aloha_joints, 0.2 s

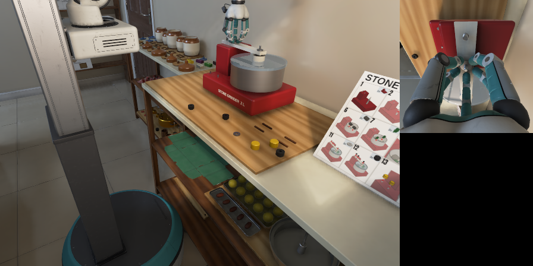R joints -3 41 85 0 54 57, 674 30 1100, 0 0 -100, 58 -81 0, 26, tips 0 -21 147, 20 -6 147, 13 17 146, -12 17 146, -21 -6 147. Torso joints 854. Base. Camera -114 -933 1347, 45 72 -53, 85 -52 0
[-0.045, 0.722, 1.479, 0.005, 0.939, 0.989, 0.17, 0.000, -0.021, 0.147, 0.020, -0.006, 0.147, 0.013, 0.017, 0.146, -0.012, 0.017, 0.146, -0.021, -0.006, 0.147, 0.854, 0.000, 0.000, 0.000]

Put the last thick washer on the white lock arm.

[-0.046, 0.680, 1.498, 0.005, 0.962, 0.990, 0.21, 0.000, -0.025, 0.147, 0.023, -0.007, 0.147, 0.014, 0.020, 0.146, -0.014, 0.020, 0.146, -0.024, -0.007, 0.147, 0.854, 0.000, 0.000, 0.000]
